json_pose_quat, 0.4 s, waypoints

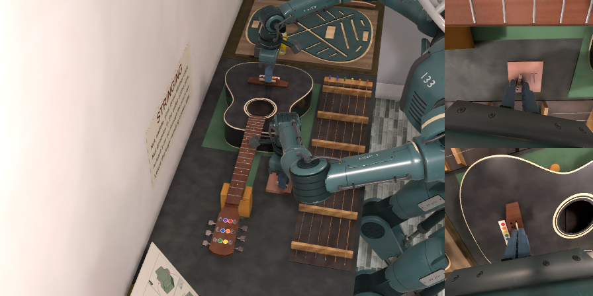R 540 -317 809, 2 1 -100, 1 100 1, 1. L 433 41 733, -1 0 -100, -25 -97 0, 14. Base. Camera 284 1339 2086, 17 -71 -69, -98 -22 -2
{"right": {"position": [0.540, -0.317, 0.809], "rotation": [0.008, 0.005, 1.000, 0.006], "gripper": 0.001}, "left": {"position": [0.433, 0.041, 0.733], "rotation": [0.002, -0.992, 0.128, 0.003], "gripper": 0.014}, "base": [0.000, 0.000, 0.000]}

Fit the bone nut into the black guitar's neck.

{"right": {"position": [0.540, -0.317, 0.807], "gripper": 0.000}, "left": {"rotation": [0.002, -0.992, 0.127, 0.003], "gripper": 0.000}}
